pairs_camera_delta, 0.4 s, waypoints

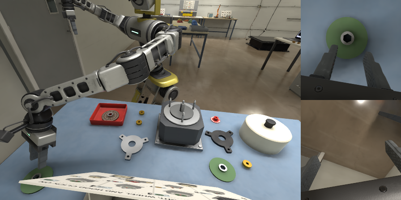R -510 -467 935, -2 82 57, 48 51 -71, 110. L -370 198 456, -23 94 26, -84 -33 43, 44. Base. Camera 498, 2 -82 -57

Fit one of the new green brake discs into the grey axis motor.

R: position x=+0 y=+0 z=+0 | L: position x=-1 y=+14 z=-20 rotation rx=-1.2 ry=+7.5 rz=+6.7 | base forward=+0 left=+0 turn_left=+0.0
